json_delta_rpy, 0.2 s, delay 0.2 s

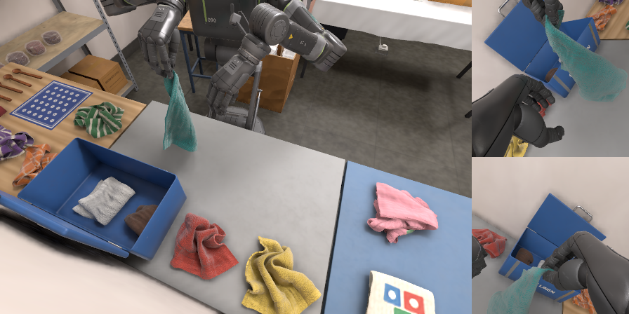R 592 12 1167, 26 0 -96, 95 -18 26, 0, tips 13 41 125, 22 51 126, 4 52 126, -13 48 121, -28 49 110. L 573 145 1074, 5 -8 -100, -77 63 -9, 41, tips 15 -19 125, 21 -75 125, 4 -74 125, -13 -75 122, -27 -77 109. Base. Camera 1020 290 1514, -53 -13 -84, -23 97 0

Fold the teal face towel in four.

{"right": {"position": {"x": -0.3, "y": 0.1, "z": -0.1}, "rotation": {"roll": 0.0, "pitch": 0.0, "yaw": -0.2}}, "left": {"position": {"x": -3.8, "y": 7.7, "z": 2.1}, "rotation": {"roll": -3.1, "pitch": 2.1, "yaw": 3.2}}}
